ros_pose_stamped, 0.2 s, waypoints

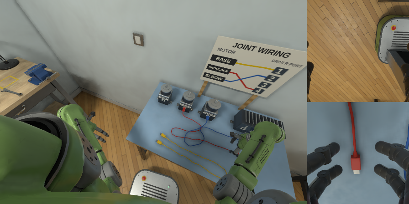R 410 -398 53, 0 0 -100, 97 -23 0, 46, tips 18 -31 147, 18 31 146, -18 31 146, -18 -31 147. L 254 431 86, 0 0 -100, 0 -100 0, 126, tips 18 74 147, 18 -74 147, -18 -74 147, -18 74 147. Base. Camera 102 19 772, 57 16 -81, 26 -96 0
right_pose: {position: {x: 0.4100, y: -0.3982, z: 0.0531}, orientation: {x: -0.783, y: -0.622, z: -0.001, w: 0.000}}
right_gripper: {position: 0.0461}
right_thumb: {thumb_x: 0.0182, thumb_y: -0.0312, thumb_z: 0.1466}
right_index: {index_x: 0.0184, index_y: 0.0309, index_z: 0.1463}
right_middle: {middle_x: -0.0184, middle_y: 0.0314, middle_z: 0.1464}
right_ring: {ring_x: -0.0184, ring_y: -0.0314, ring_z: 0.1466}
left_pose: {position: {x: 0.2537, y: 0.4309, z: 0.0856}, orientation: {x: 1.000, y: 0.000, z: -0.001, w: 0.000}}
left_gripper: {position: 0.1261}
left_thumb: {thumb_x: 0.0184, thumb_y: 0.0740, thumb_z: 0.1466}
left_index: {index_x: 0.0184, index_y: -0.0741, index_z: 0.1465}
left_middle: {middle_x: -0.0184, middle_y: -0.0741, middle_z: 0.1465}
left_ring: {ring_x: -0.0184, ring_y: 0.0741, ring_z: 0.1465}
base: {forward: 0.0000, left: 0.0000, turn_left: 0.000}

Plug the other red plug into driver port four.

right_pose: {position: {x: 0.4034, y: -0.4053, z: 0.0423}, orientation: {x: -0.789, y: -0.614, z: -0.001, w: 0.000}}
right_gripper: {position: 0.0459}
right_thumb: {thumb_x: 0.0182, thumb_y: -0.0318, thumb_z: 0.1465}
right_index: {index_x: 0.0184, index_y: 0.0311, index_z: 0.1461}
right_middle: {middle_x: -0.0184, middle_y: 0.0320, middle_z: 0.1464}
right_ring: {ring_x: -0.0184, ring_y: -0.0317, ring_z: 0.1465}
left_pose: {position: {x: 0.2539, y: 0.4310, z: 0.0855}, orientation: {x: 1.000, y: 0.000, z: -0.001, w: 0.000}}
base: {forward: 0.0001, left: 0.0000, turn_left: 0.000}
